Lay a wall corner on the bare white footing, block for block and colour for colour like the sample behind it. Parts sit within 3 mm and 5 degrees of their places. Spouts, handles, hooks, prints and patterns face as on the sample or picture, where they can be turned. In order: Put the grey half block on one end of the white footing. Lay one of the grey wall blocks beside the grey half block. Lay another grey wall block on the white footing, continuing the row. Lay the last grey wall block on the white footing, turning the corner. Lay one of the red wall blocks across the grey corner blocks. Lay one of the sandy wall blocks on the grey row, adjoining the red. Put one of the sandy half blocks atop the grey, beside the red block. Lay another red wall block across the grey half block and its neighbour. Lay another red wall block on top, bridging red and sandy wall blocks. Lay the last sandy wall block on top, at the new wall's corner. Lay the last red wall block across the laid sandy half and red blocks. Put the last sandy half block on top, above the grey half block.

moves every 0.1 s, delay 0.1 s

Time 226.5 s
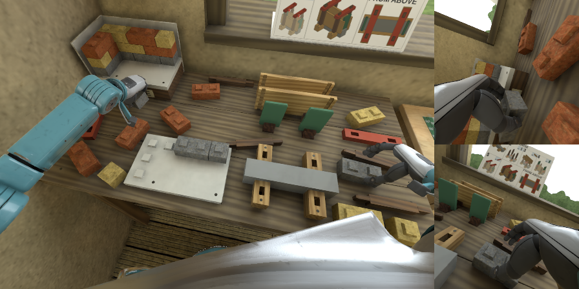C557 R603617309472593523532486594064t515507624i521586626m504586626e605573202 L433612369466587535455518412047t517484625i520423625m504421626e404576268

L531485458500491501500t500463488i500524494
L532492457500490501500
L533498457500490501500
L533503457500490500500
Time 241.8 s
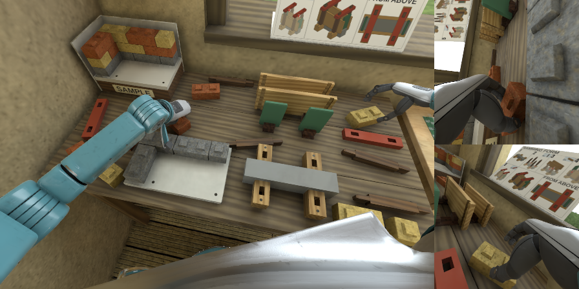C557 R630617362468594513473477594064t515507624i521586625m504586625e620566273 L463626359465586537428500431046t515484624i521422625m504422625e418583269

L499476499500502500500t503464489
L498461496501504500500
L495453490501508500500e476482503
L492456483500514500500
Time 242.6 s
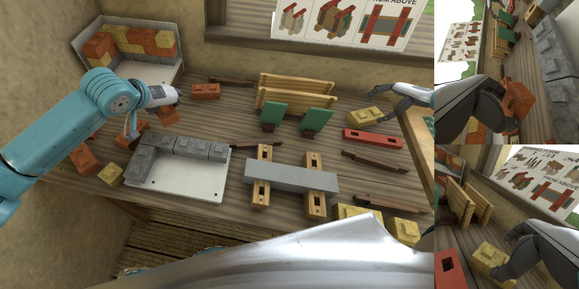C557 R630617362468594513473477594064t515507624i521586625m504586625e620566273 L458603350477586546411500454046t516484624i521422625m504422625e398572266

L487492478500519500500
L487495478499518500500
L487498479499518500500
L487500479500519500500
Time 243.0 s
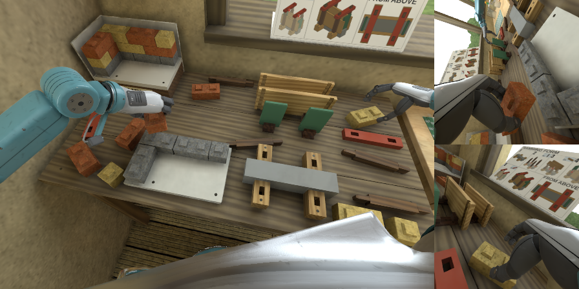C557 R630617362468594513473477594064t515507624i521586625m504586625e620566273 L454600340489586550402500480046t516483624i521422625m504422625e389568260

L487503479500519500500
L487505479500518500500
L488508481500516500500
L490511484500514500500
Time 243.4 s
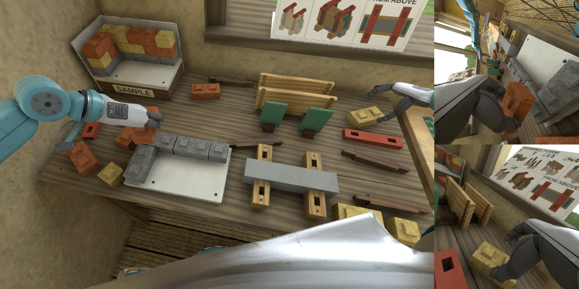C557 R630617362468594513473477594064t515507624i521586625m504586625e620566273 L449602332503586551400500507046t516484624i521422625m504422625e383567253

L493512489499511500500
L496512494
L499508498500502500500
hold
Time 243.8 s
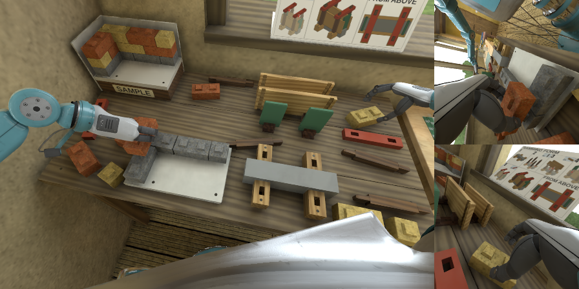C557 R630617362468594513473477594064t515507624i521586625m504586625e620566273 L446608328510586550402500519046t516484624i521422625m504422625e383568251

hold
L500499500
hold
R500501500 L500500499
R500506500 L500503499
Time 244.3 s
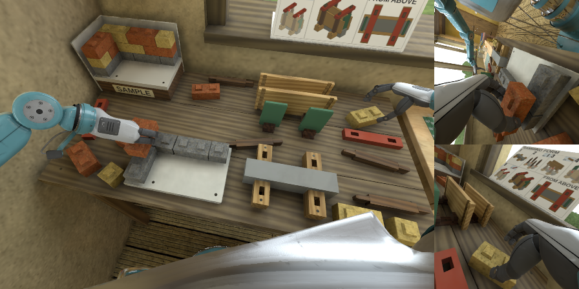C557 R630617362468594513473477594064t515507624i521586625m504586625e620566273 L447608328510586550402500520046t516484624i521422625m504422625e383568251

R500512500 L500506500
R500517500 L500506500
R500519500t500503500i500497500m500497500 L500506500
R500516500t500505500i500495500m500495500 L500506500
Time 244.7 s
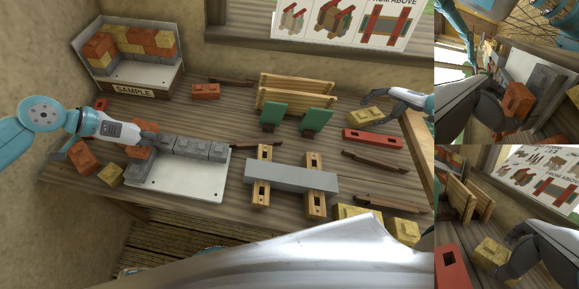C557 R629624362467594513473477594064t515507624i521586625m504586625e617568276 L446611328510586550402500520046t516484624i521422625m504422625e383569250

R500511500i500495500 L500506500
R500507500t500504500i500495500m500495500 L500504499
R500504499t500504500i500495500m500495500 L500503499
Rt500504500i501500500m500495500
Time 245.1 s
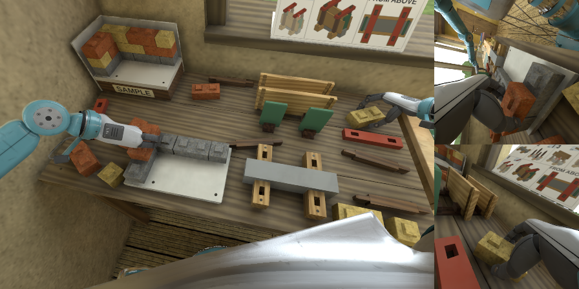C557 R629627362468594513473477594053t515512624i521580625m504580625e615569278 L447613328510586550402500520046t516484624i521422625m504422625e384570250

Rt500499500i500501500m500495500
Rt500505500i500496500m500498500
Rt501520497i499486498m500494498
Rt502534492i499478496m500490497 L500501500
Rt502537490i499477495m500488497 L500502500t501481497i500513498m500507499
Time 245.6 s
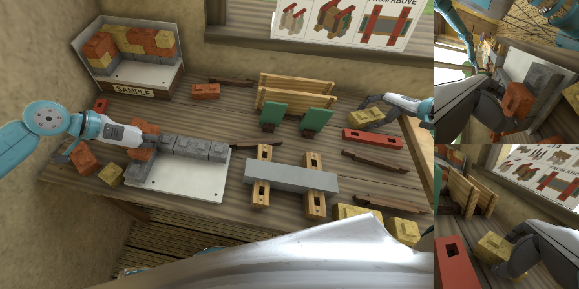C557 R629627362468594513473477594048t516515624i521578625m504578625e615569278 L446613328510586550402500520046t515484624i521422625m504422625e384570250

Rt502537489i499475494m500486496 L500501500t501500500i500501500m500501500
Lt500501500i500499500m500499500
Ri500474494 L500500500t500501500i500498500m500498500
R500496501 L500499500t500501500i500498500m500498500
R500488500 L500498500t500502500i500497500m500497500
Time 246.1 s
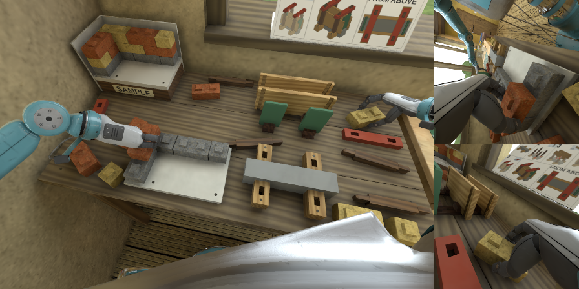C557 R629627362468594513473478594047t515515624i521578625m504578625e615569278 L447613328510586550402500520051t515487625i521420625m504420625e384570250

R501474500 L500494500t501509499i500492500m500492500
R500457500e519482483 L499488500t500508499m500493500
R499445501e521475482 L497479497500502500500t500505500i500496500m500496500
R496441501e520472485 L492469493500504500500
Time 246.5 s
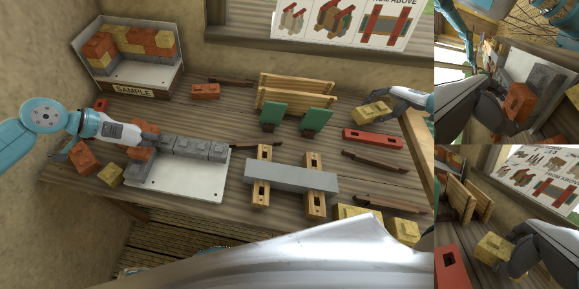C557 R630615362468594513473478594047t514515624i522577625m504577625e622563271 L446610328510586550402500520065t515494624i521413625m504413625e382568250

R487445504500501501500t505538489i499476494m500487497e516474487 L484468486499507500500t500499500i500501500m500501500
R474452508500503501500e513476490 L473477477498511501500
R462460511500503500500 L467490472498514501500t500499500
R453468512500503500500 L464504470497515501500
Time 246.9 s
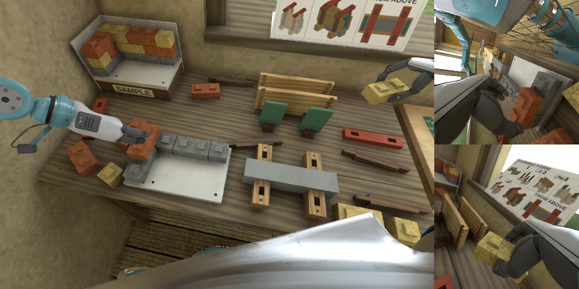C557 R622594364468594514476478594047t514515624i521577625m504577625e627553267 L438599320515587547405499532064t515493624i521414625m504414625e376562245

R449477512500504500500 L466516471497515501500
R446483511500505501500 L470525474498514501500
R445488509500505501500 L476530480498510501500
R444491507500505501500 L484531487498506501500e499503493
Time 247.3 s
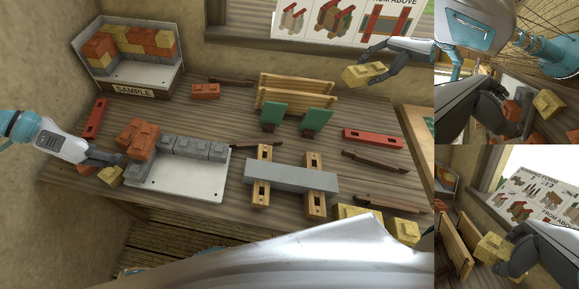C557 R600585369469594515481478596047t515515624i521577625m504577625e629543268 L425606309523589540414500551064t515493624i521414625m504414625e373562237

R444494505501505501500 L492527493499504500500
R443495504501505501500 L497519497
R443497501500505501500 L499510499
R443498499500505500500 L500504499
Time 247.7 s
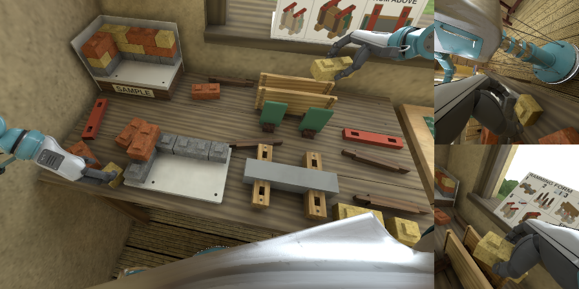C557 R576583371470594517488478597047t515514624i521577625m504577625e625551275 L422616306525589538416500555064t515493624i521414625m504414625e374563237

R444500496501505500500
R444502494501505501500 L500500500
R444503491500505501500
R444504489500504500500
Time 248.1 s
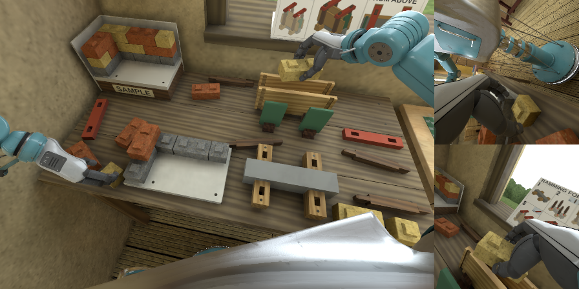C557 R552585369471594520495478597047t515514624i521577625m504577625e614566284 L422616306525589538416500555064t515493624i521414625m504414625e374563237

R445505486500504500500
R446506484500505500500
R447507483500505500500
R447508481500504500500
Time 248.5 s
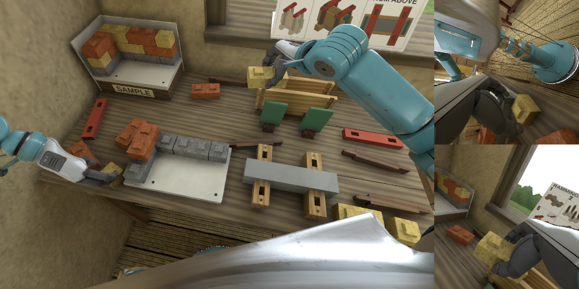C557 R529587363473594522502478598047t515514624i521577625m504577625e597577292 L422616306525589538416500555064t515493624i521414625m504414625e374563237

R448508478500504500500
R449509476500504500500
R450510475500504500500
R451511474500504500500e454514502
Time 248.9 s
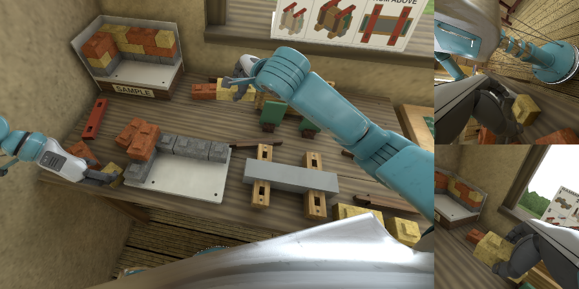C557 R507592354474594523508478597047t515514624i521577625m504577625e577586296 L422616306525589538416500555064t515493624i521414625m504414625e374563237

R452512473500504500500e455512499
R453513471500504500500e455511495
R454514470500504500500e455510492
R455515469500504500500t506538489e457509489
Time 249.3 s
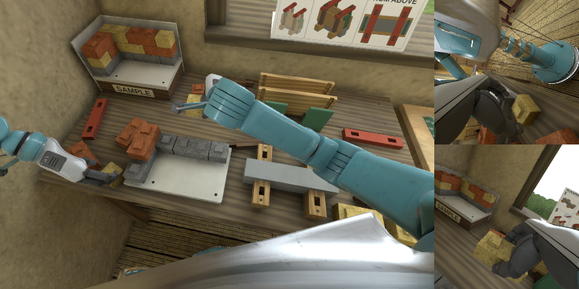C557 R487598343476594525514478596047t515514624i521577625m504577625e558591294 L422616306525589538416500555064t515493624i521414625m504414625e374563237

R460517471500503500500e463507487
R468517475500503500500e471506487
R479516483
R489513491
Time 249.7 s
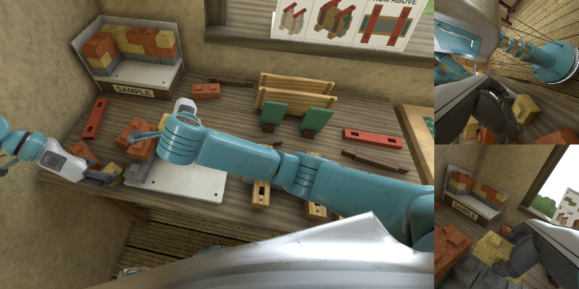C557 R472605332477594526519478596047t517514625i521577625m504576625e545593289 L422617306525589538416500555064t515493624i521414625m504414625e374563237

R496508497500500501500
R500503499t502538489
hold
hold
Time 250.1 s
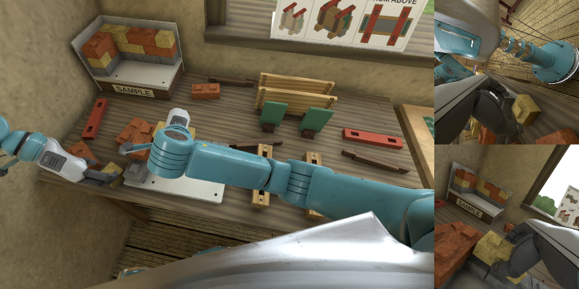C557 R470609330477594527520478595047t517514625i521577625m504576625e545594287 L422616306525589538416500555064t515493624i521414625m504414625e374563237

R498503501499499499500 L500506500
R496506502499498499500 L500513500
R496507501 L500518500
R498505500 L500519499t500497500i500503500m500503500
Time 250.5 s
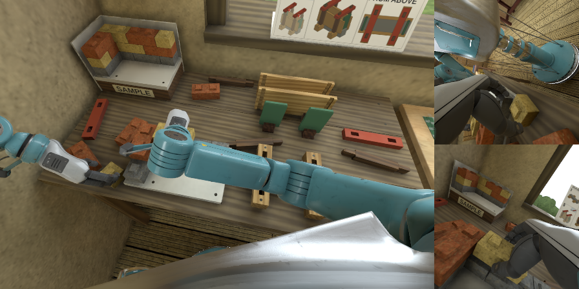C557 R469611331477594525518478596047t516514625i521577625m504576625e545594287 L422620306525589538416500555064t515493624i521414625m504414625e375565237

R499505500 L500516499t500495500i500505500m500505500
R500505500 L500511500t500495500i500505500m500505500
R500505500 L500506500t500495500i500505500m500505500
R501503500 L500503500t500496500i500505500m500505500
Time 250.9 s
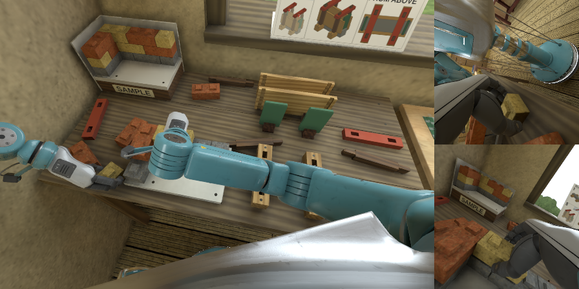C557 R468613331477594525518478596047t516514625i521577625m504576625e545595286 L422626306525589538416500555055t515489624i521419625m504418625e376567237

R501502499 Lt500496500i500505500m500505500
L500501500t500501500i500505500m500505500
Lt500493500m500501500
Lt502478496i500511498m500505498
